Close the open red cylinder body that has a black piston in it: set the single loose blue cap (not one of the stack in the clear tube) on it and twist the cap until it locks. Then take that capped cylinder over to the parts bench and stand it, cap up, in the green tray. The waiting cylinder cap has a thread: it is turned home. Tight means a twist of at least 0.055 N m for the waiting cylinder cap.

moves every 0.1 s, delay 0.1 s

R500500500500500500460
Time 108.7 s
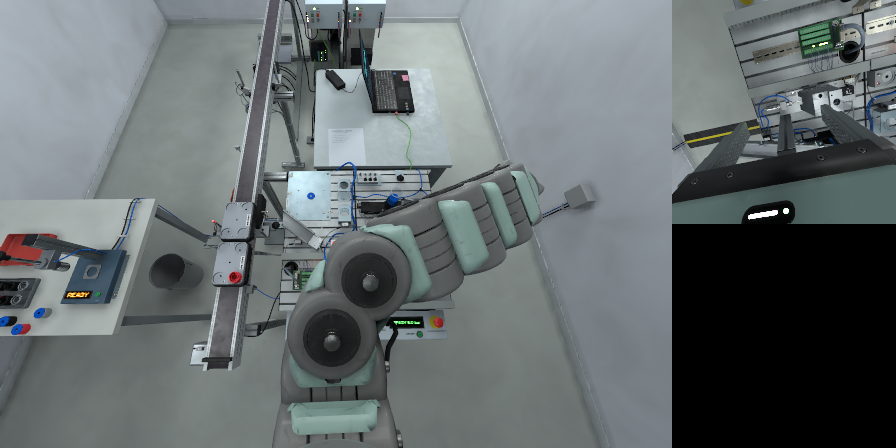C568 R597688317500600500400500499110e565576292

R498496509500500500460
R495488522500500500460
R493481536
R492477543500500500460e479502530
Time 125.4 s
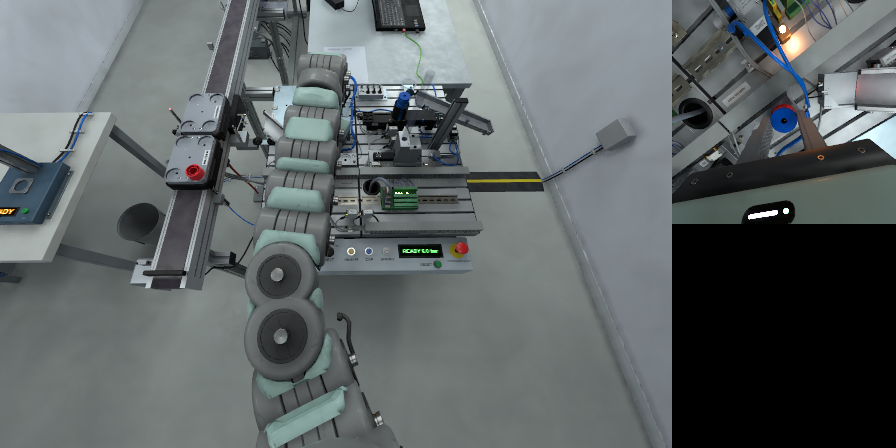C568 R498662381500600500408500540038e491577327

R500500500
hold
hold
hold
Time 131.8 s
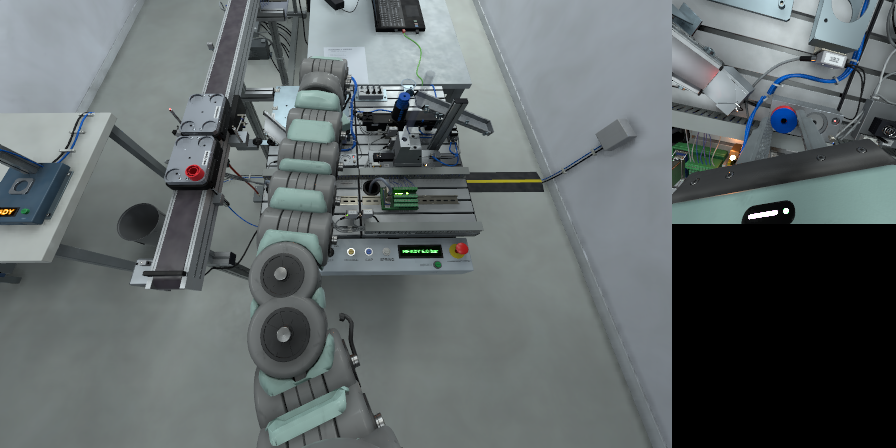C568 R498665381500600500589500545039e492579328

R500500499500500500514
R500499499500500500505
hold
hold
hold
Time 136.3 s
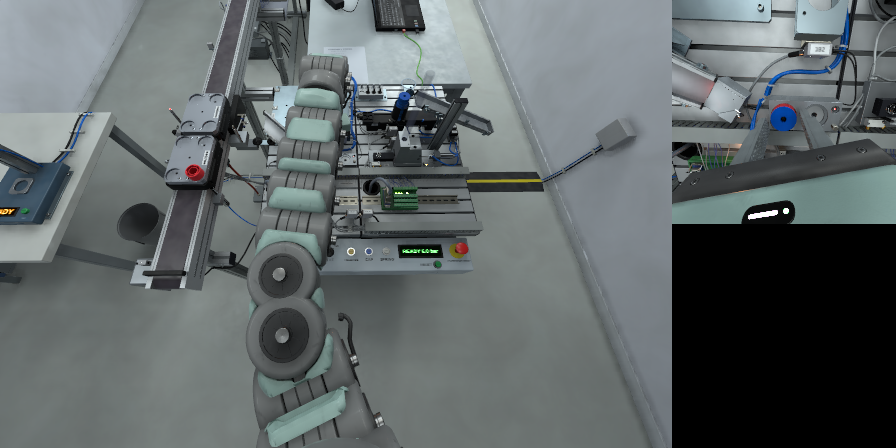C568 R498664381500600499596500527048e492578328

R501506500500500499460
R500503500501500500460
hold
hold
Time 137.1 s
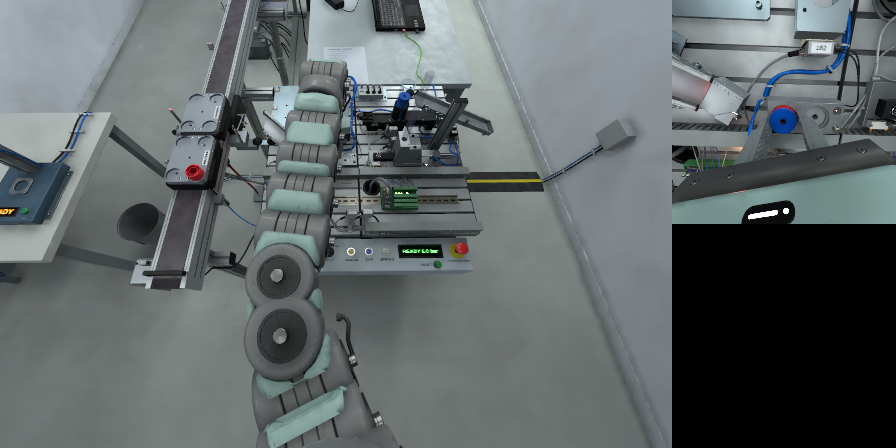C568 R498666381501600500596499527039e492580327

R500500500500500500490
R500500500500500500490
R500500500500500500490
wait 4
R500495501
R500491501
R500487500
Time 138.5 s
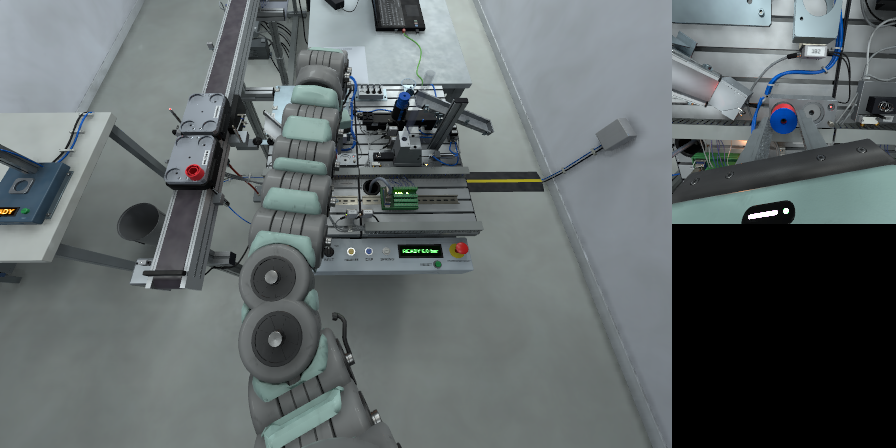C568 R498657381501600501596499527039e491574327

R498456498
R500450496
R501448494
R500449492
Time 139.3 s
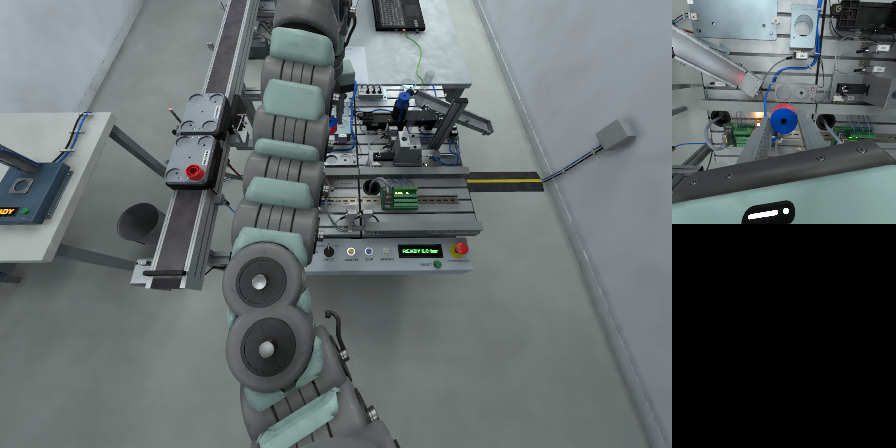C568 R498619378501600501596499527039e489550324

R500492498
hold
hold
hold
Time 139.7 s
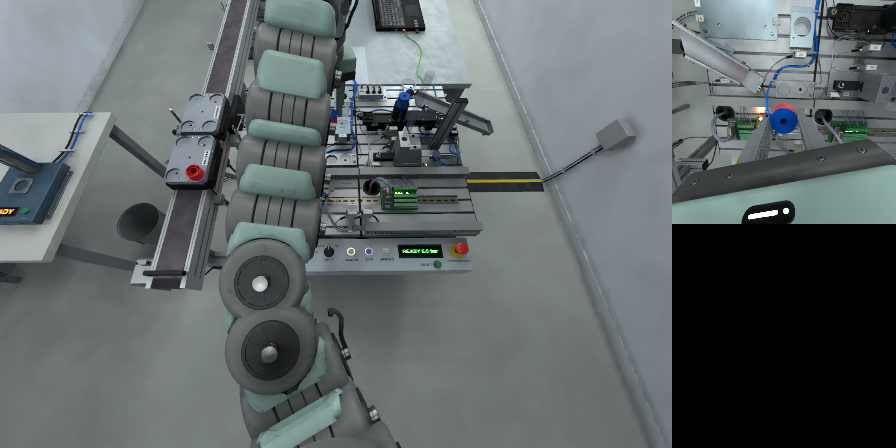C568 R498615377501600500596499527039e489547323

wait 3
R499500501
hold
R500500500
hold
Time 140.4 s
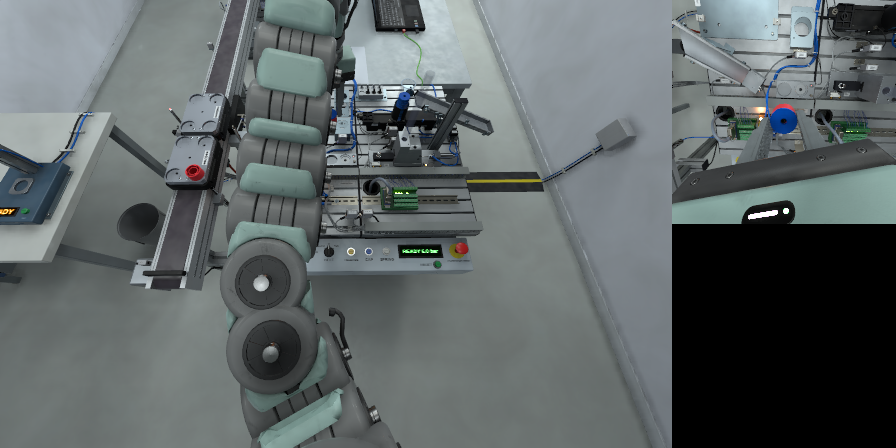C568 R498615377501600500596499527039e489547324

hold
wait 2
B500501500
B499502500
B498503500
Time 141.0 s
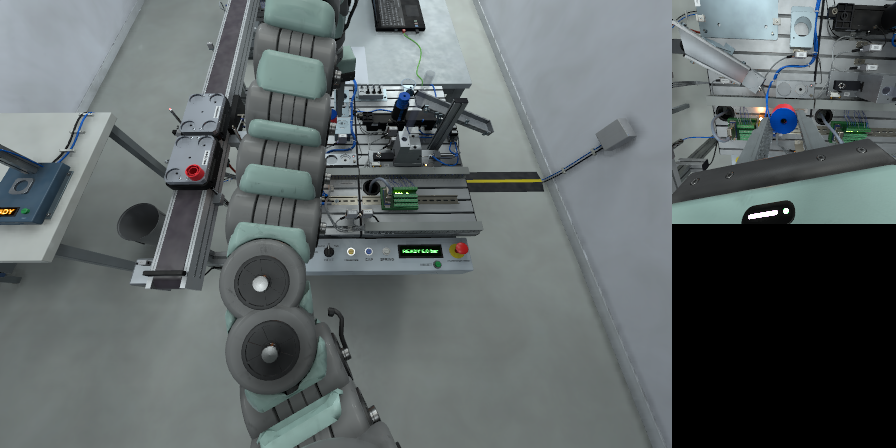C568 R498615377501600500596499527039e489547323

B497504500
B496506500
B496507500
B495507500
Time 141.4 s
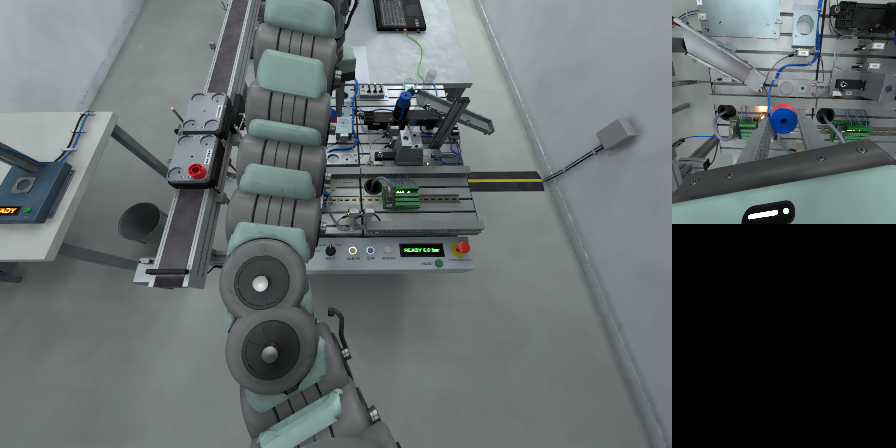C568 R498615377501600500596500527039e489547323

B495507500
B494508500
B494509500
B494509500
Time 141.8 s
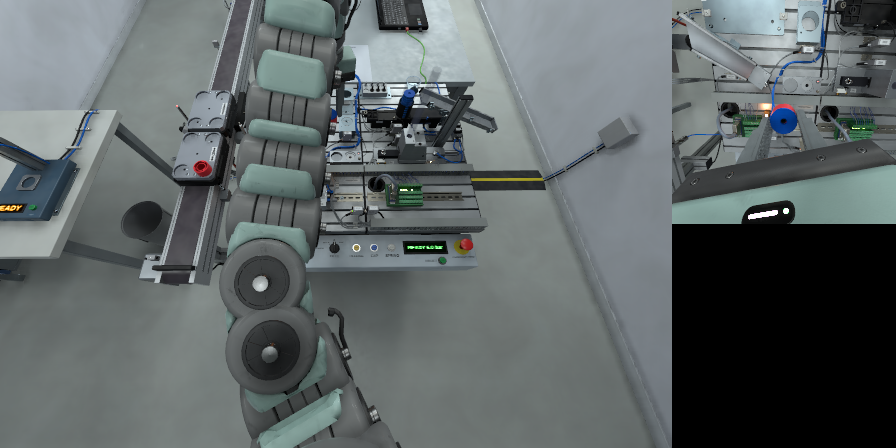C568 R498615377501600500596499527039e489547323

B495508500
B495507500
B496506500
B496506500
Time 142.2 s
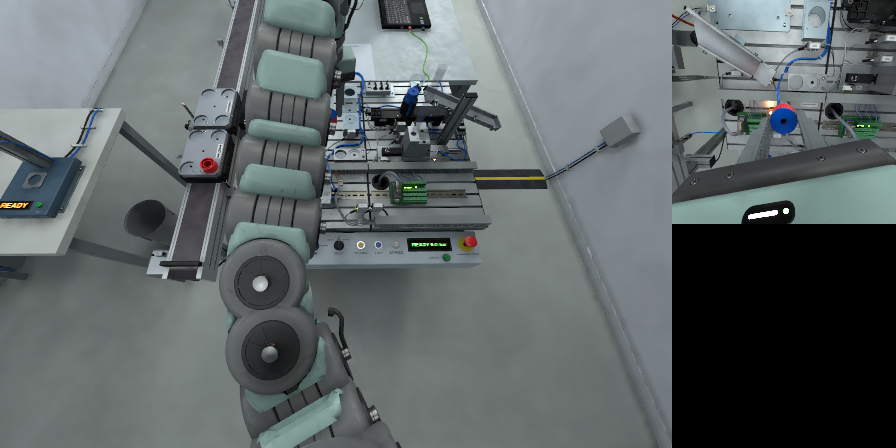C568 R498615377501600500596499527039e489547323

B497505500
B497503500
B498502500
hold
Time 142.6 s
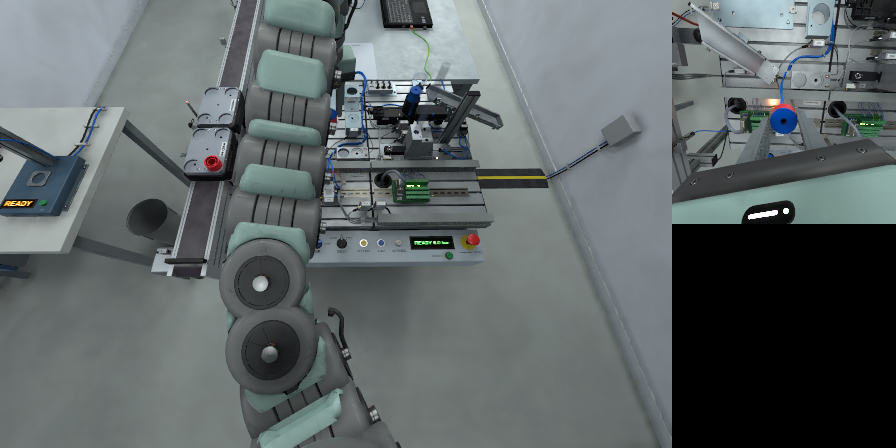C568 R498615377501600500596499527039e489547323

B498504500
B493511500
B487519500
B481527501
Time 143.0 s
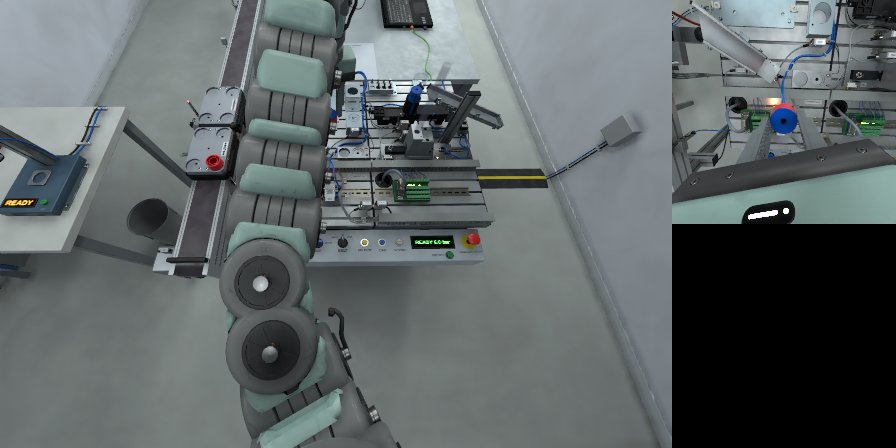C568 R498615377500600500596500527039e488547323

B477534501
B473540500
B469545500
B466549500
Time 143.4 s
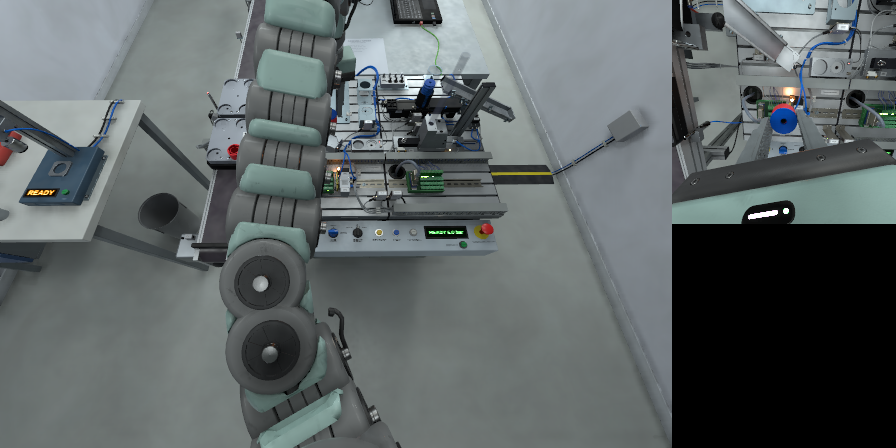C568 R498615377501600500596499527039e487547322

B464553500
B462555500
B461556501
B462555501
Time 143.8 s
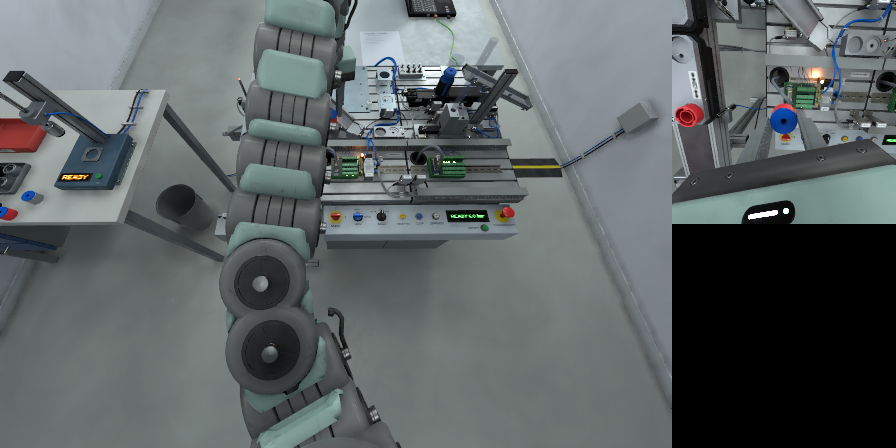C568 R498615377500600500596500527039e486547321

B463554500
B464552500
B466549500
B469545500
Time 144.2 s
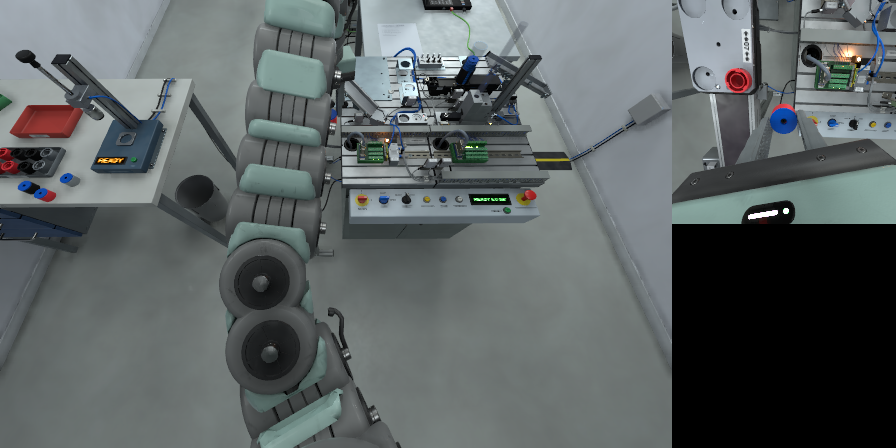C568 R498615377501600500596500527039e487547322

R501500501 B473539500
B478533501
B482526501
B487519500
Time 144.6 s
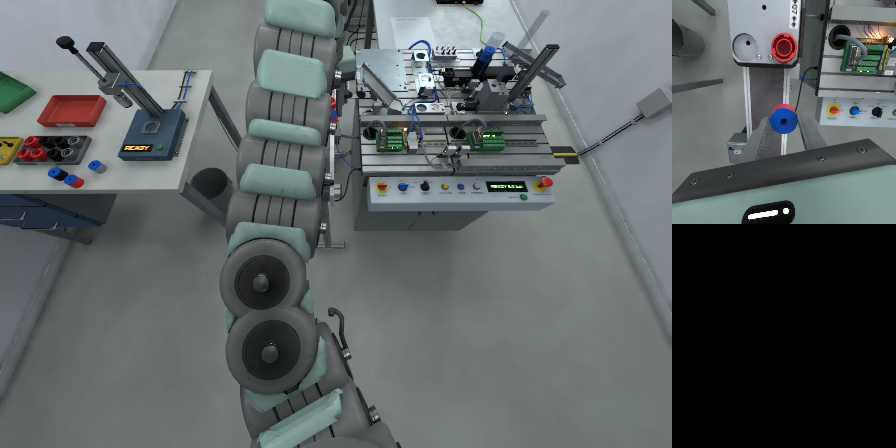C568 R498616377501600500596499527039e488547323

B493511500
hold
B500504500
B500509500
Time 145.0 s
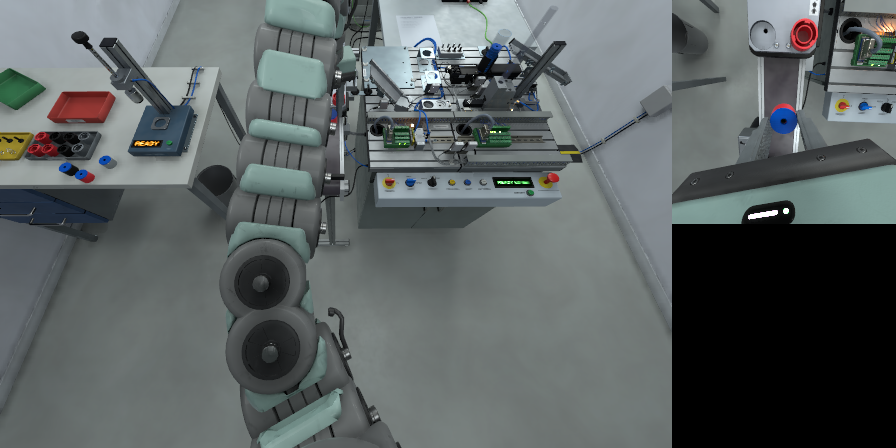C568 R498616377501600500596499527039e489547324

B500517500
B500523500
B500529500
B500534500
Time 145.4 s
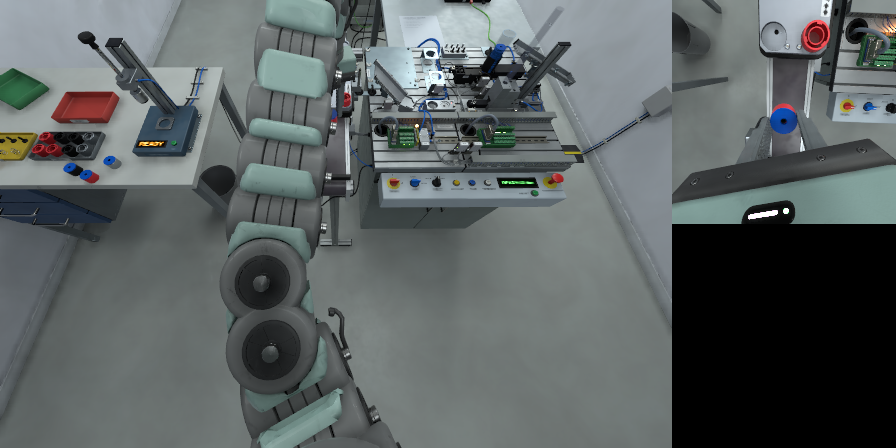C568 R498616377500600500596500527039e488547324

B500540500
B500545500
B500549500
B501553500
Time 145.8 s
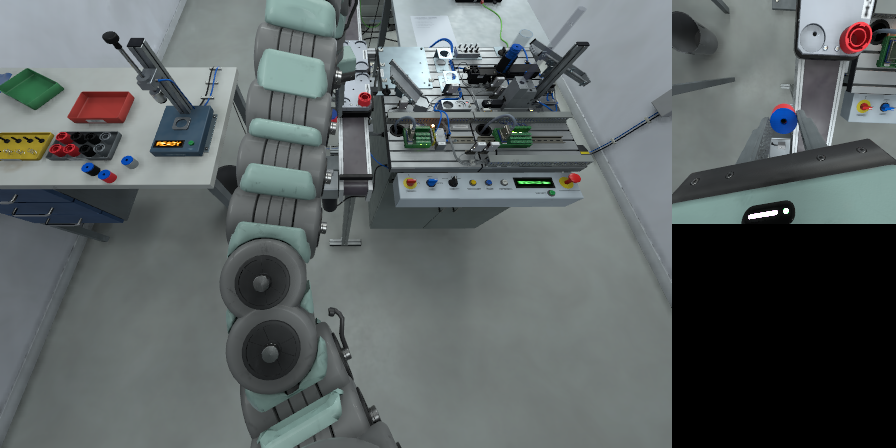C568 R498616377500600500596500527039e487547324

B501558500
B500562500
B500564501
B501566501
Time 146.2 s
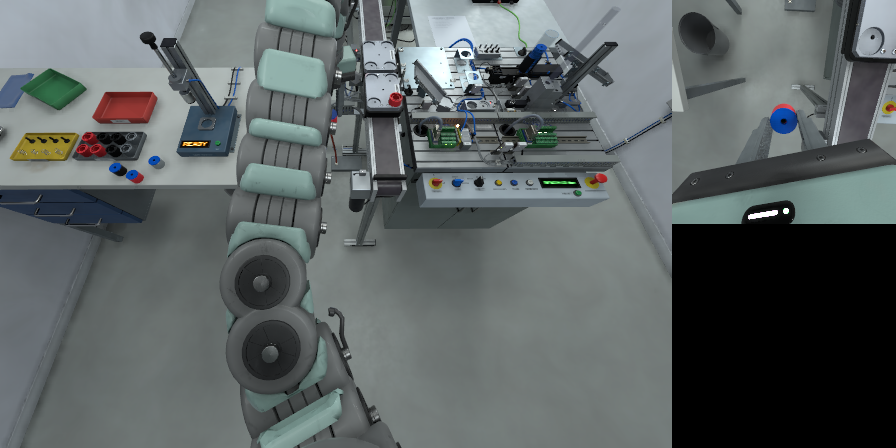C568 R498616377500600500596500527039e486547324

B501569500
B501571500
B500572500
B500572500
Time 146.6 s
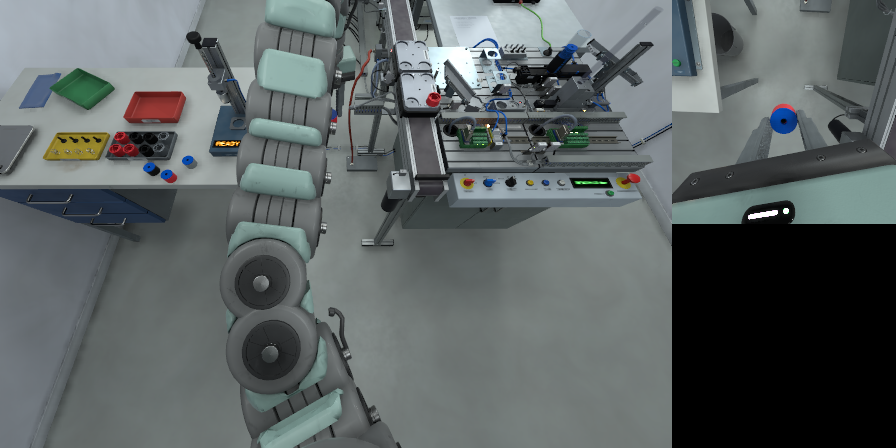C568 R498616377501600500596500527039e486547324

B501573500
B501572501
B501571501
B500569500
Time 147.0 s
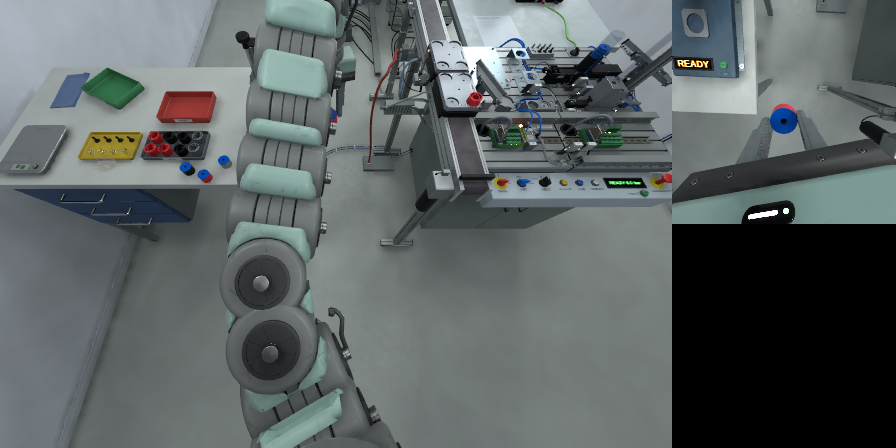C568 R498615377500600500596500527039e486547324

B500567500
B501565500
B501562500
B501558500
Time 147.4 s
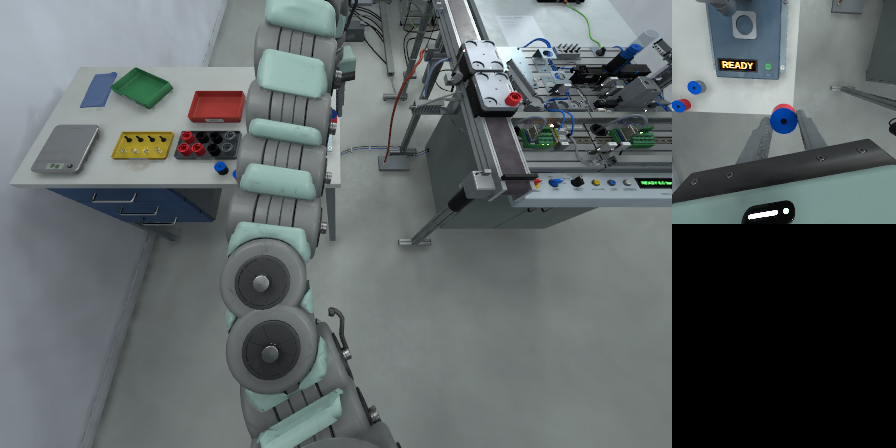C568 R498616377501600500596499527039e486547324

B500554500
B500550500
B500545500
B501540500
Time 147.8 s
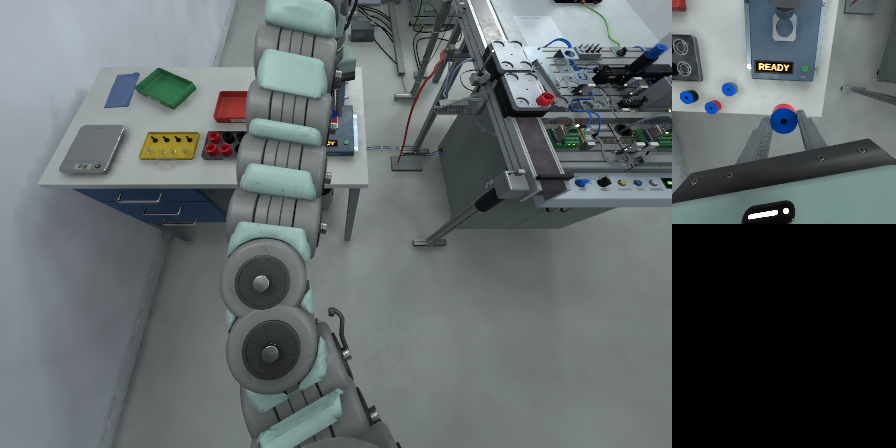C568 R498616377501600500596500527039e487547324

B501535500
B500529501
B500523501
B500517500
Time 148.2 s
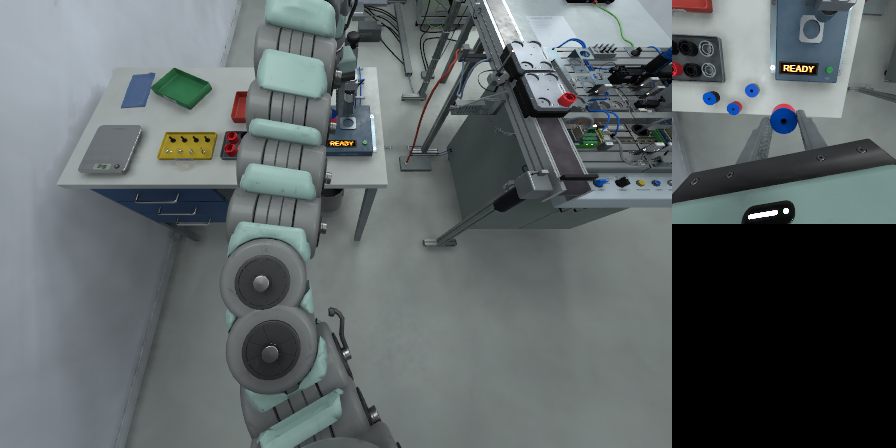C568 R498616377501600500596499527039e488547324

B500511500
B500505500
B501503500
B504506500
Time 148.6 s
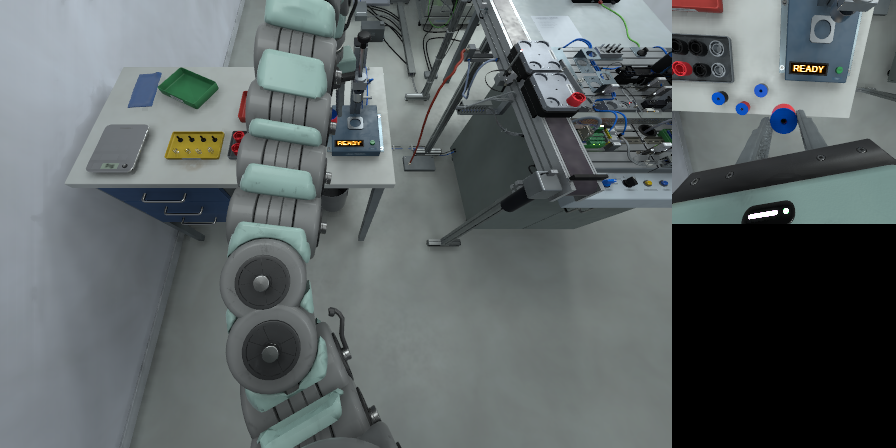C568 R498616377501600500596499527039e489547324

B508512500
B512518500
B515523500
B518528500
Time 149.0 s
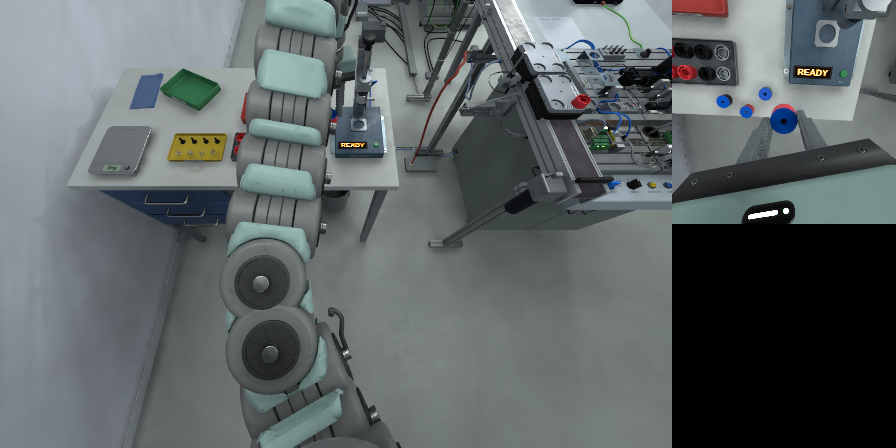C568 R498616377501600500596499527039e488547325

B522532500
B525536501
B527540501
B530544500
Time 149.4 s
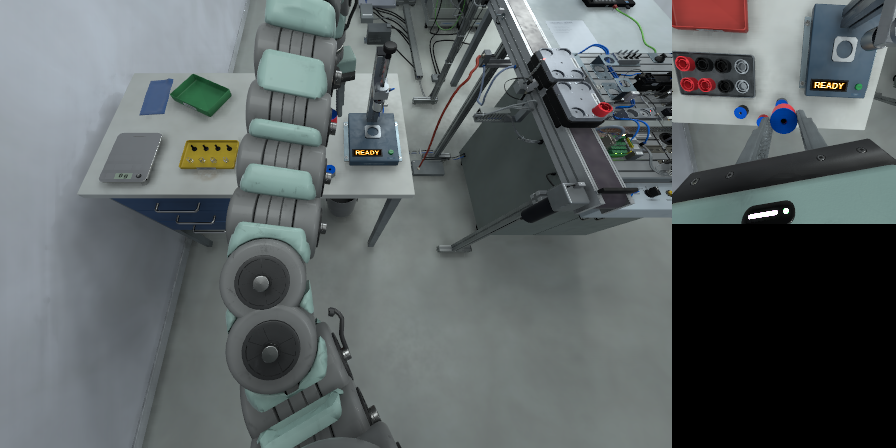C568 R498616377501600500596499527039e487547325

B532548500
B534551501
B536554501
B538556500
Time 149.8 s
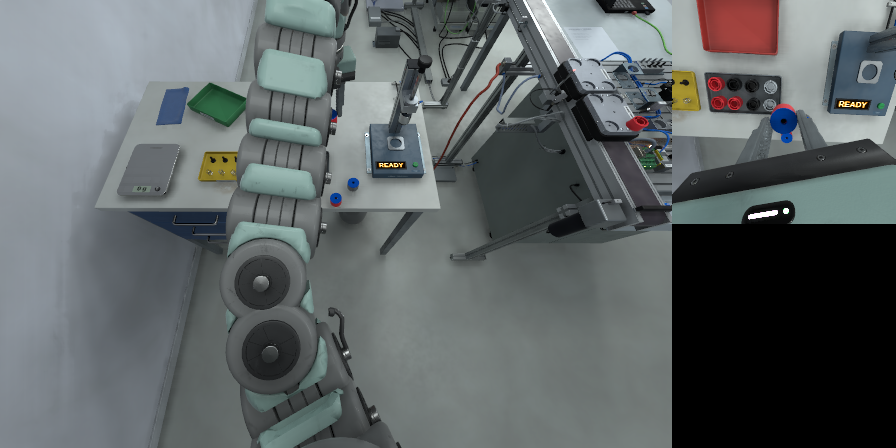C568 R498616377501600500596500527039e486547326

B539557500
B540558501
B540559501
B540560501
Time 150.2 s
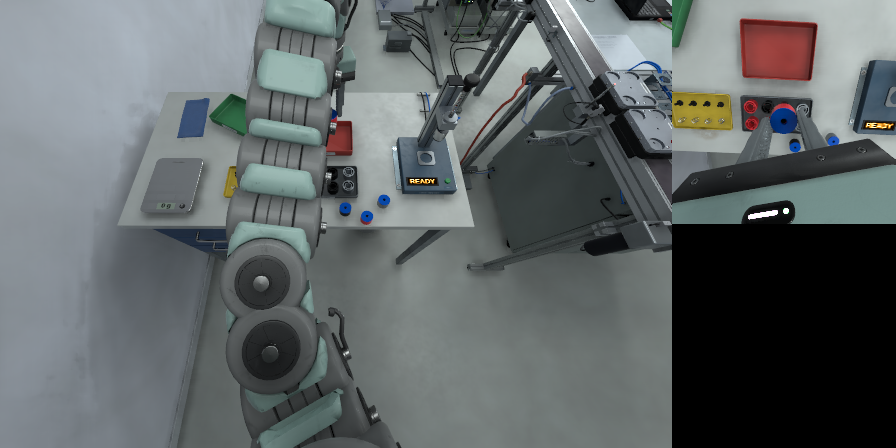C568 R498616377501600500596499527039e486547326

B540560500
B540559500
B539558501
B538557501
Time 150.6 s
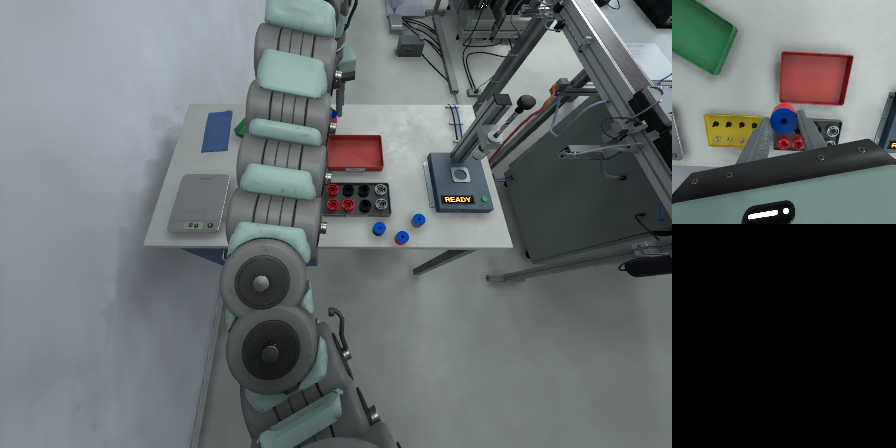C568 R498616377501600500596499527039e486547326

B537555500
B535552500
B533549501
B531546501
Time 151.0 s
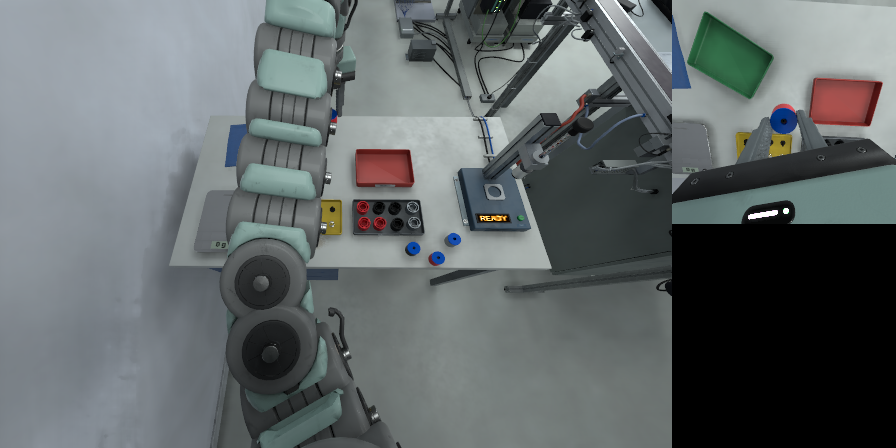C568 R498616377501600500596499527039e487547325

B529542500
B526538500
B523534501
B520529501
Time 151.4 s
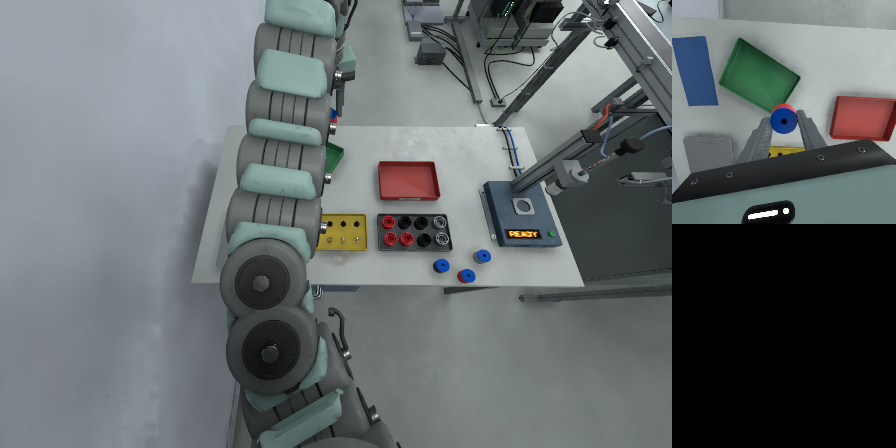C568 R498616377501600500596499527039e488547325

B516524500
B513519500
B510515500
B506509500
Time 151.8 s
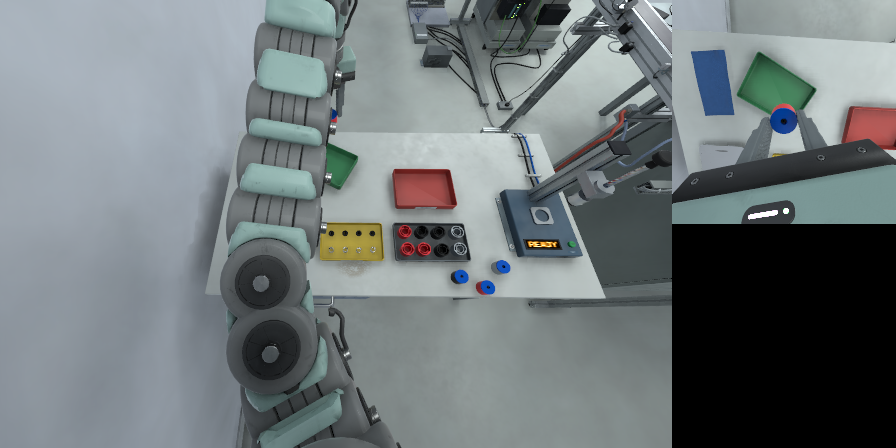C568 R498616377501600500596499527039e489547324

B502504500
hold
hold
hold
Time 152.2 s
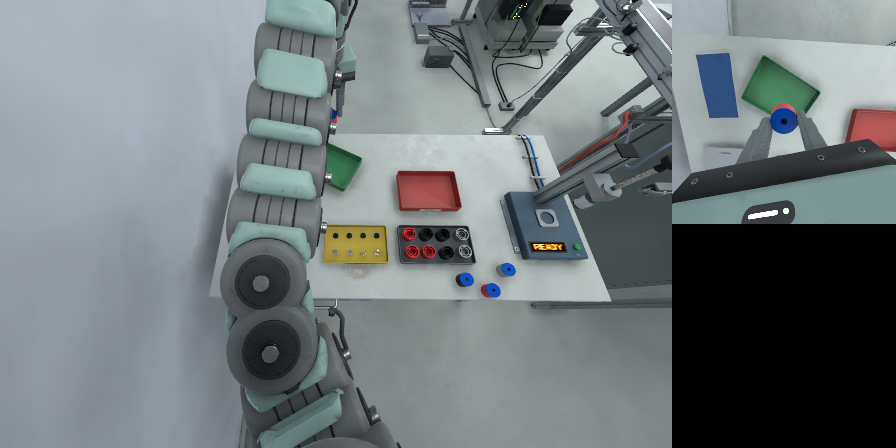C568 R498616377501600500596500527039e490547324

R499511500
R499524501
R498538501
R497543502
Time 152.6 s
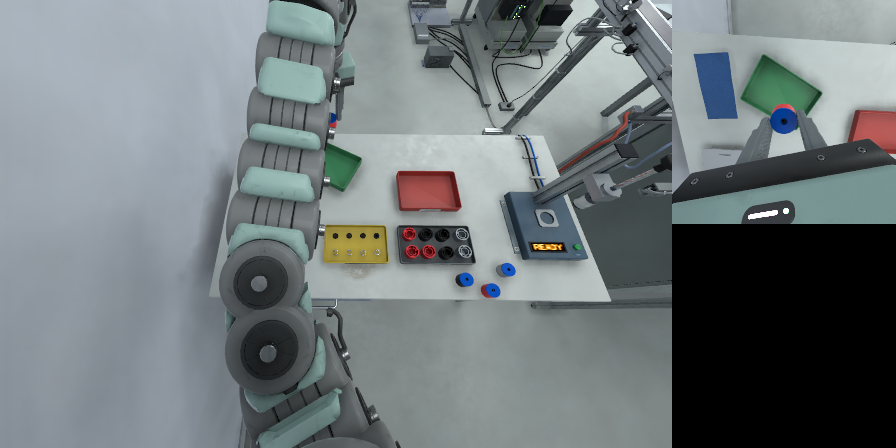C568 R497622377501600499596500527039e489554324

R496546501
R497547500
R498546500
R498545500
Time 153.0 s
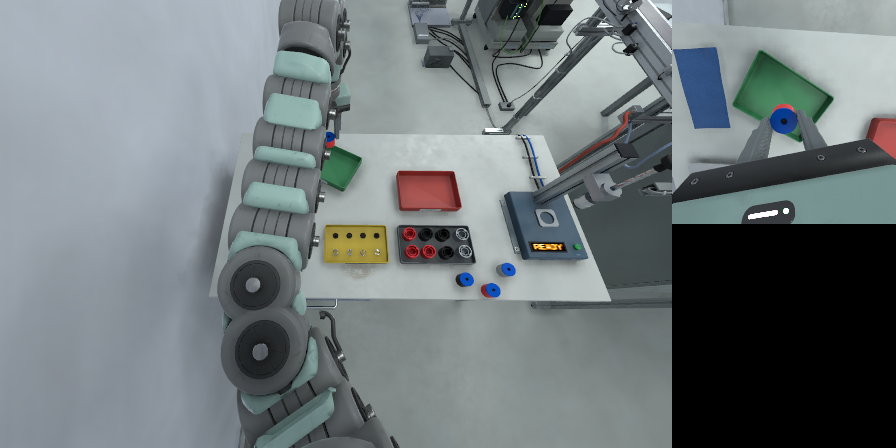C568 R496642378501600499596500527039e487567324

R497544500
R498542501
R499535501
R500527502
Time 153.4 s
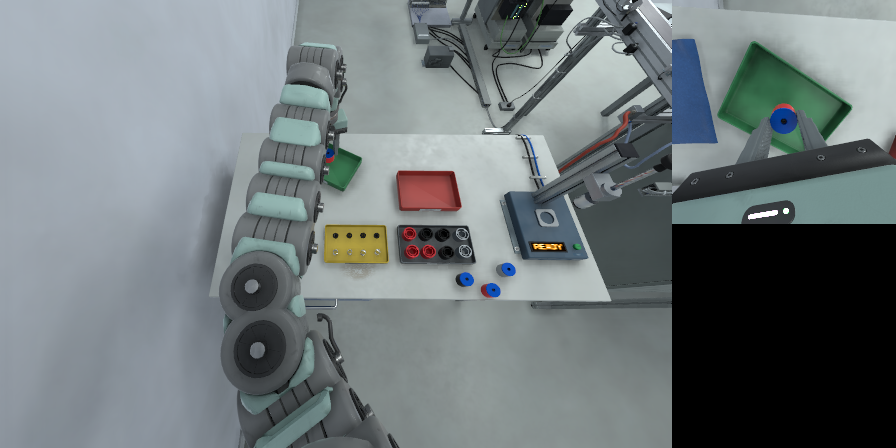C568 R495660377501600499596500527039e487577324

R500517502
R500510502
hold
hold
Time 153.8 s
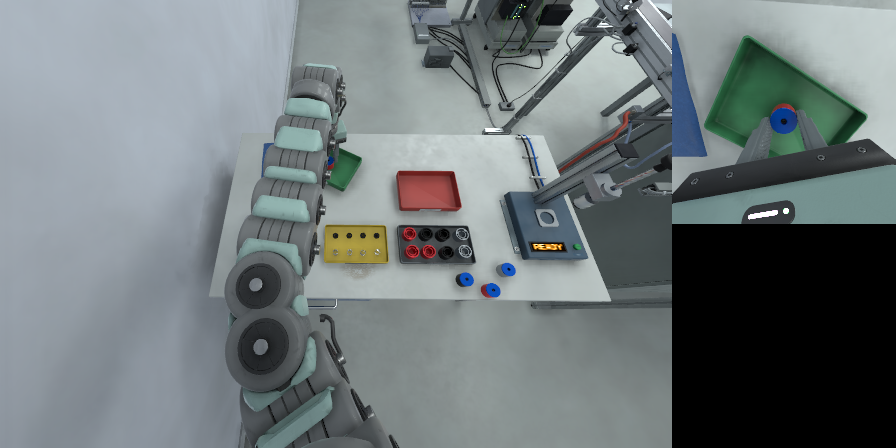C568 R495667378501600500596500527039e487580324

R500502500
hold
hold
R500502500500500500515
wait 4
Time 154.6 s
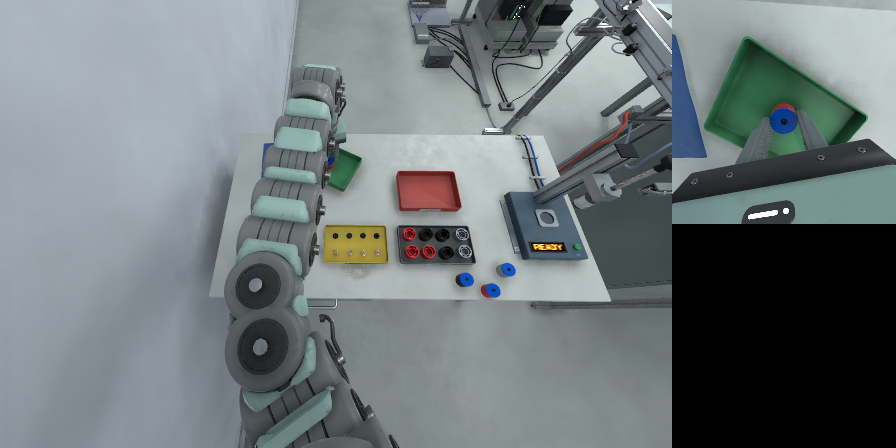C568 R495667378501600500596499527049e487580324

hold
R500495500
R500487500
R500478500
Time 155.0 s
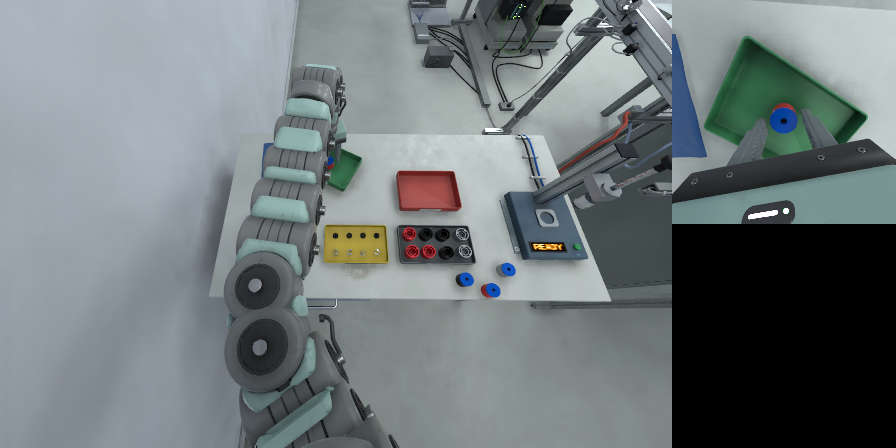C568 R495665378501600500596499527054e487579324

R500471500
R499466499
R499463499
R500465500
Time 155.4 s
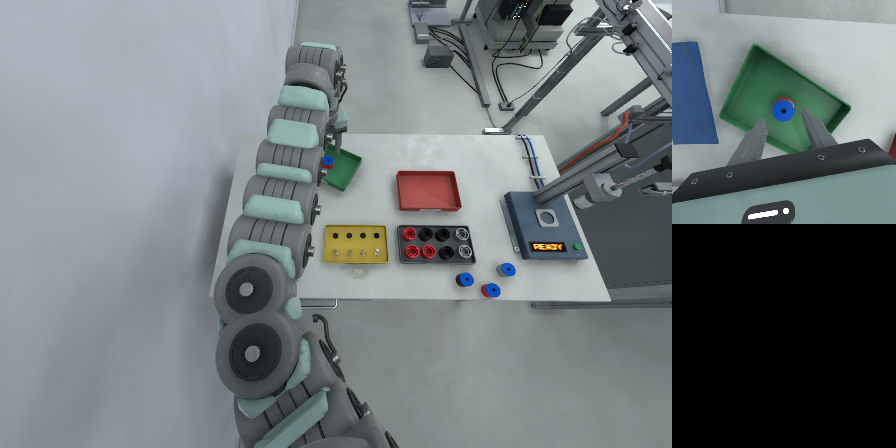C568 R495651378501600501596499527054e486572323

R500470500
R500479500
hold
R500499499
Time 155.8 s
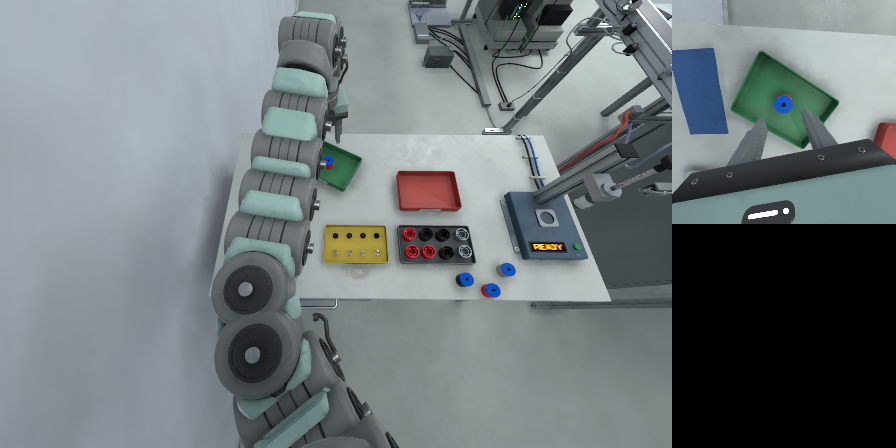C568 R495642378501600501596499527054e486567323

R500501499
hold
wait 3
R500500499
hold
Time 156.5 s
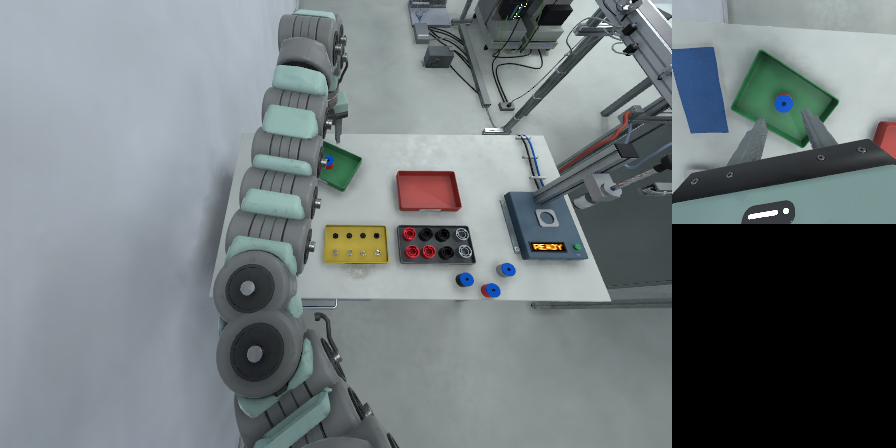C568 R495642377501600500596499527054e486567323

hold
hold
hold
hold
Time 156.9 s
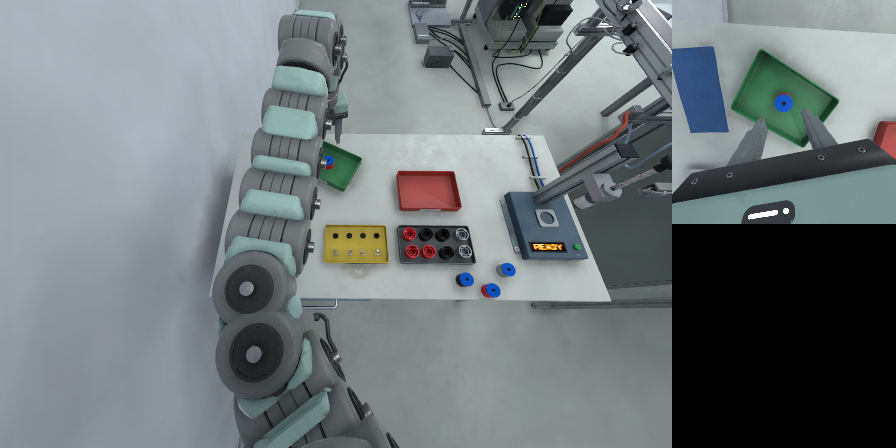C568 R495642377501600500596499527054e486567323

hold
hold
hold
hold
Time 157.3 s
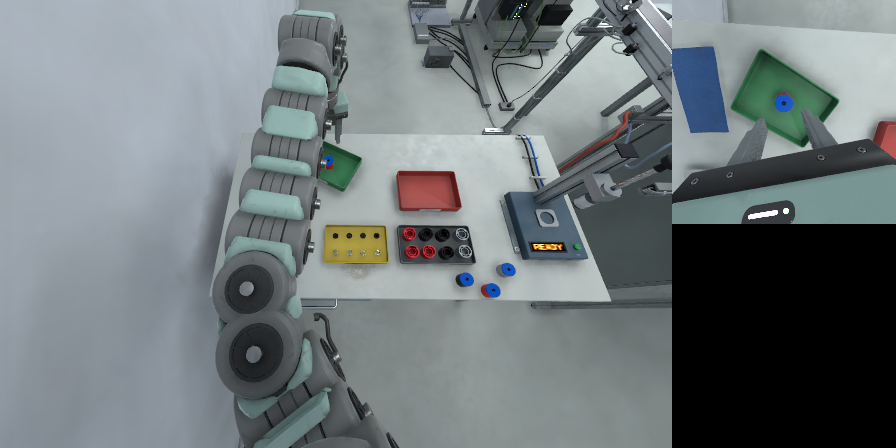C568 R495642377501600500596499527054e486567323

hold
hold
hold
hold
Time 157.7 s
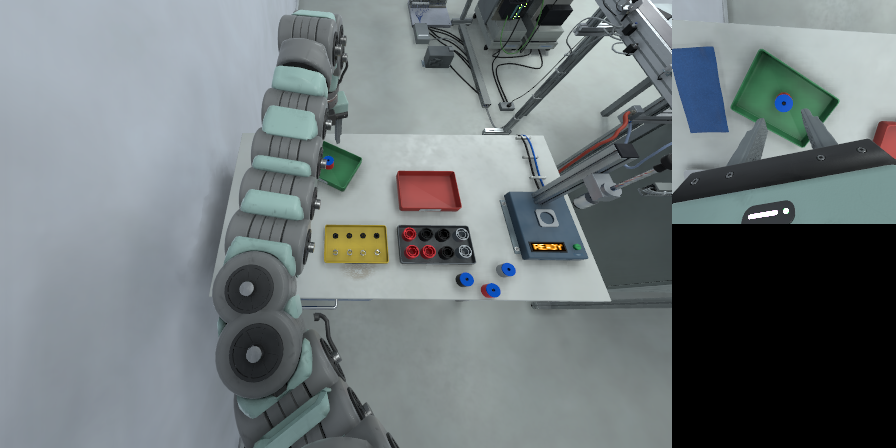C568 R495642377501600500596499527054e486567323

hold
hold
hold
hold
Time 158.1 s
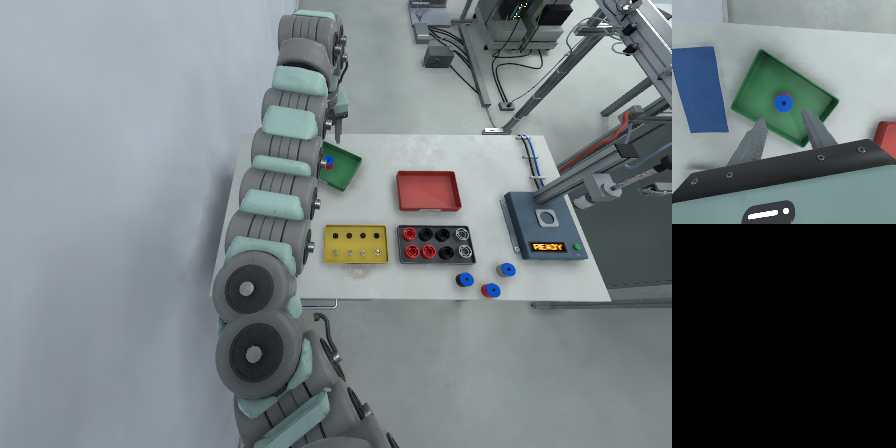C568 R495642377501600500596499527054e486567323

done
